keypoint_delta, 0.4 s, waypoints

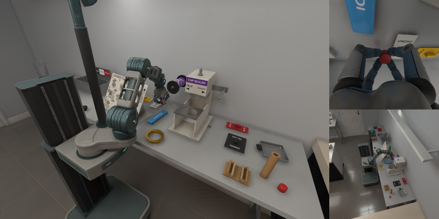R -8 571 1078, 10 91 41, -36 -35 86, 23, tips 0 -21 155, 25 0 157, 0 22 157, -18 0 156. Base. Camera 647, 1 52 86, 100 -2 0

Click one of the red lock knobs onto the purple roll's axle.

R488508386503442601506438561t500531479i451501458m501451457r546500459 B500500500
